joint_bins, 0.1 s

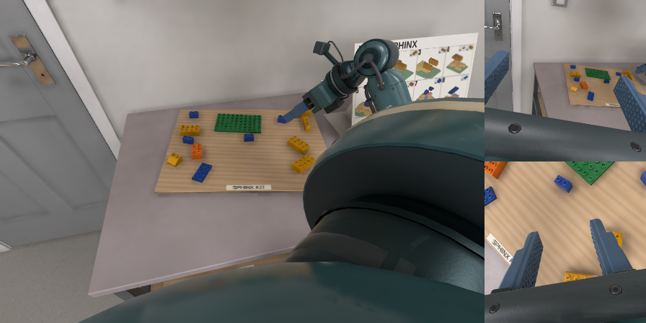R joints -16 44 54 118 -106 97 -14, 349 -491 160, 60 19 -78, 17 -98 -10, 51. L joints 31 40 42 142 -75 88 7, 310 242 435, 65 -76 -7, -76 -65 -5, 110. Torso joints 365. Base. Head -44 47. Camera 87 -55 493, 50 -47 -73, -69 -72 0

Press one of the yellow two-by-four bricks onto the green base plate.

125 129 121 124 115 124 132 117 128 128 128 128 128 128 128 255 128 128 128 128 128 128
